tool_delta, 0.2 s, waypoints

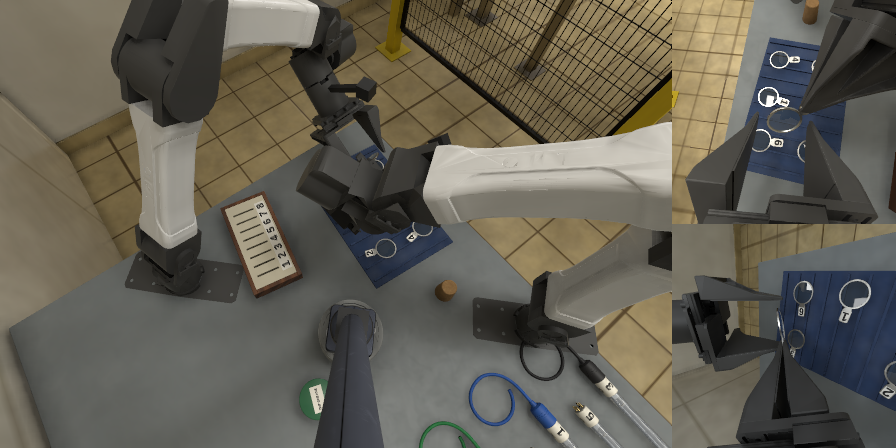R 52 514 352, -15 75 64, 66 56 -50, 1. L 55 525 385, 49 73 -49, -81 16 -56, 54. Camera 624, 0 90 43, 100 0 0

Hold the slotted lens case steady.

R499503500499500500499 L501507495498498503499
